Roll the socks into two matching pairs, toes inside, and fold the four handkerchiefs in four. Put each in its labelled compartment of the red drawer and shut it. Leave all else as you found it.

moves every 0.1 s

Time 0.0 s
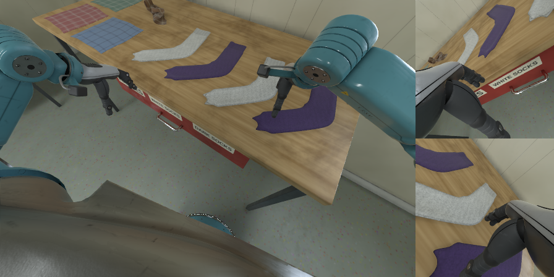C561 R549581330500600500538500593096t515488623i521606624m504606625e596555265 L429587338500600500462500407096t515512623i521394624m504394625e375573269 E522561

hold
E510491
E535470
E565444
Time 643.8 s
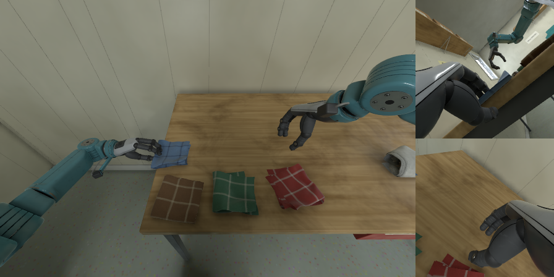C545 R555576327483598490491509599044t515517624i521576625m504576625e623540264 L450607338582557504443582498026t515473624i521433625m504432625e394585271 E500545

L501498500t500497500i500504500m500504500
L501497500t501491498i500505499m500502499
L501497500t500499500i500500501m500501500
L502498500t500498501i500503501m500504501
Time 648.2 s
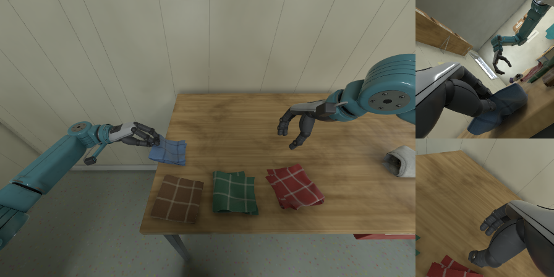C545 R555576328484598491491508599044t515517624i521576625m504576625e622540264 L453590339579561503439579497000t516462625i522448626m506448626e390581271 E500545

R500499506502501498500 L509468506500500507500
R499499506 L510470507499497506500
R499500507502501499500t500499500i500501500m500501500 L510473508499493506500
R500499507502501498500 L510476508499490505500
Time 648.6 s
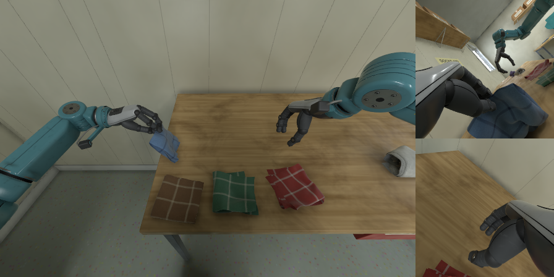C545 R555576331486599493493506600045t515517624i521576625m504576625e621540266 L457578343572569508432573492000t516462625i522448626m506448626e387575274 E500545

R500499507502501498500 L510477509499487505500i496529485
R500499508502501498500 L510479510499486505500
R500499508502501498500m500501500 L509480510499485505500
R500499508502501498500 L508484511499484505500
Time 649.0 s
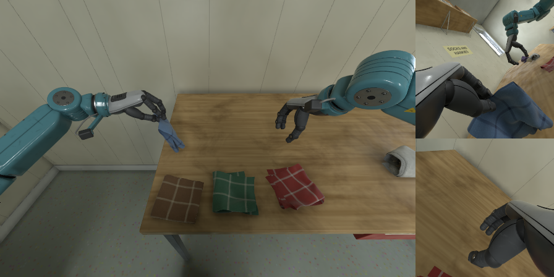C545 R555575334489599496494503600046t515516624i521577625m504577625e620540268 L461570347564574521429567476000t515462625i521448626m506448626e383569273 E500545

R500499508502501498500i500501500 L507487512499484505500e490480500
R499499508502501498500 L506490512498484503500
R499499509502501498500t500499500 L504491512498483502500
R500499509502502498500 L504493513499483501500
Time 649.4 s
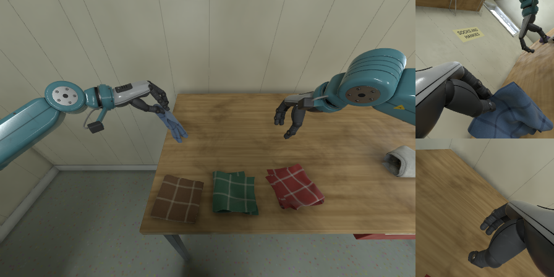C545 R555575338492600499496501600047t515516624i521578625m504578625e618540271 L463566353553578533434563458000t515462625i521448626m506448626e380561273 E500545

R500499509503502498500m500501500 L504493513499483501500
R500499508 L503494513499483501500
R500499508502501499500 L503494514499483501500
R500499508502501498500 L503495515499484501500
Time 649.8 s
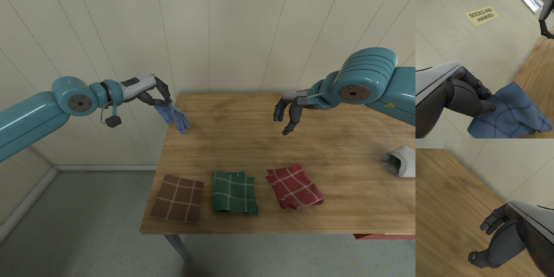C545 R555574342494600503498497600047t515516624i521578625m504579625e617540273 L464563360542579544446561442000t515462625i521448626m506448626e380556275 E500545

R499499508502501498500t500499500i500501500 L502496516499484501500
R499499508502501498500 L500496516499484501500
R500499508502501498500 L500496515499484501500
R500499507502501498500 L500497515499485501500
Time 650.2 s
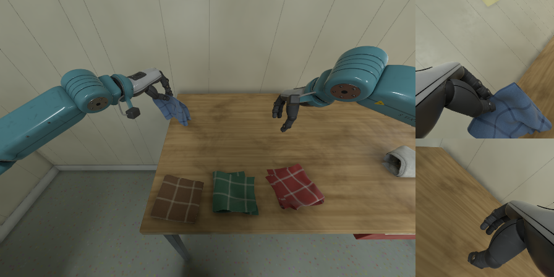C545 R555574345497600505499495600049t515515624i521578625m504579625e615540275 L464562366531581551459559430000t515463625i521448626m506448626e385559280 E500545

R500499507502501499500 L500498515499486501500
R500500507502501499500 L499498514499486501500
R500500506502501499500 L498499513499487501500e513501511
R499500505 L498499512500489501500e512499510
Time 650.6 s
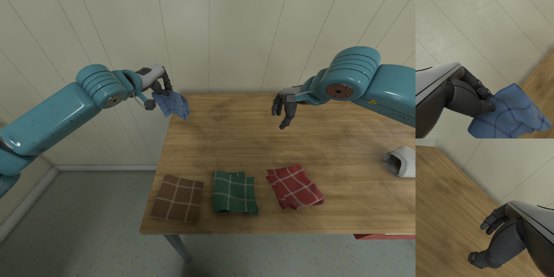C545 R555573348499600508501492600049t515515624i521579625m504579625e614540276 L463561372520582554473558423000t514463625i521448626m506448626e391560285 E500545

R499499505501500499500 L499500511500491501500
R500499503501500499500 L499500506500494500500
L500500502
hold
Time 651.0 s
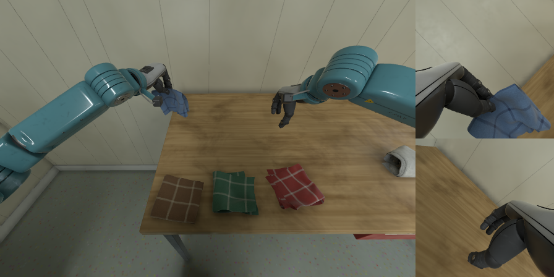C545 R555573349500600509501491600049t515515624i521579625m504579625e613540277 L463561375516582556478558421000t514463625i521448626m506448626e395561287 E500545

hold
hold
hold
hold
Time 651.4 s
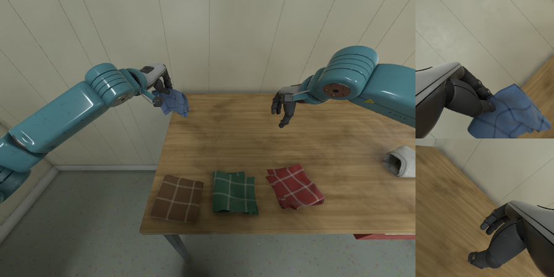C545 R555573349500600509501491600049t515515624i521579625m504579625e613540277 L463561375516582556478558421000t514463625i521448626m506448626e395561287 E500545

hold
hold
hold
hold
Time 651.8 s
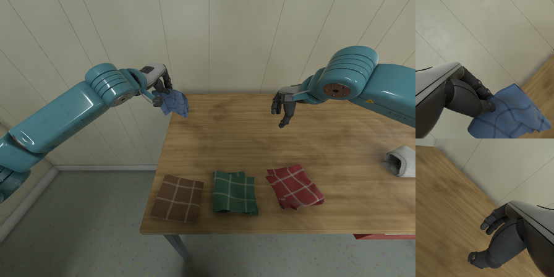C545 R555573349500600509501491600049t515515624i521579625m504579625e613540277 L463561375516582556478558421000t514463625i521448626m506448626e395561287 E500545

hold
hold
E497500
E482500
